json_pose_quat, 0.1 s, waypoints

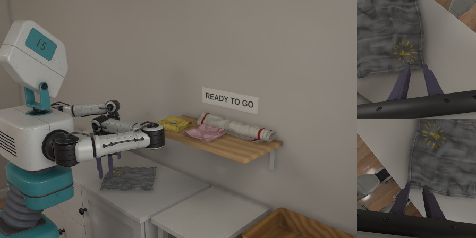R 330 -34 115, 10 10 -99, 70 -71 0, 34. L 485 117 115, -10 -10 -99, -70 71 0, 34. Base. Camera -529 -1360 839, 68 68 -29, 71 -71 -1
{"right": {"position": [0.330, -0.034, 0.115], "rotation": [0.026, -0.923, -0.379, -0.065], "gripper": 0.034}, "left": {"position": [0.485, 0.117, 0.115], "rotation": [0.066, 0.379, -0.922, 0.029], "gripper": 0.034}, "base": [0.000, 0.000, 0.000]}

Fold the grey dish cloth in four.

{"right": {"position": [0.332, -0.031, 0.098]}, "left": {"position": [0.482, 0.114, 0.098], "rotation": [0.066, 0.380, -0.922, 0.030]}}
